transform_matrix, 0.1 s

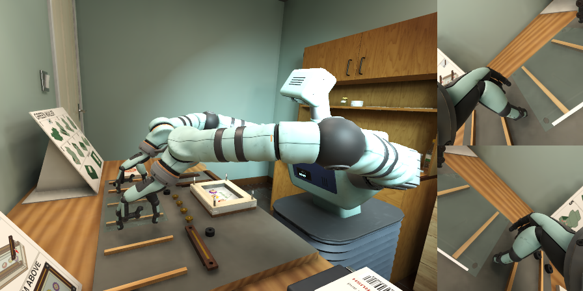R 746 -158 864, 1 10 -99, 100 0 1, 41, tips 13 3 105, 13 76 106, 5 37 62. L 746 47 865, 1 -10 -99, -100 0 -1, 40, tips 13 -3 105, 13 -75 105, 5 -37 62. Base. Camera 783 514 1131, -43 -88 -19, -90 43 5
right matrix: -0.002 1.000 0.009 0.746 0.995 0.001 0.104 -0.158 0.103 0.009 -0.995 0.864; gripper: 0.041; thumb: 0.013 0.003 0.105; index: 0.013 0.076 0.106; middle: 0.005 0.037 0.062
left matrix: 0.003 -1.000 0.008 0.746 -0.995 -0.004 -0.100 0.047 0.100 -0.008 -0.995 0.865; gripper: 0.040; thumb: 0.013 -0.003 0.105; index: 0.013 -0.075 0.105; middle: 0.005 -0.037 0.062
base: 0.000 0.000 0.000

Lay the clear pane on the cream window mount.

right matrix: -0.002 1.000 0.009 0.746 0.995 0.001 0.104 -0.157 0.104 0.009 -0.994 0.855
left matrix: 0.004 -1.000 0.008 0.746 -0.995 -0.005 -0.099 0.047 0.099 -0.007 -0.995 0.856; thumb: 0.013 -0.003 0.104
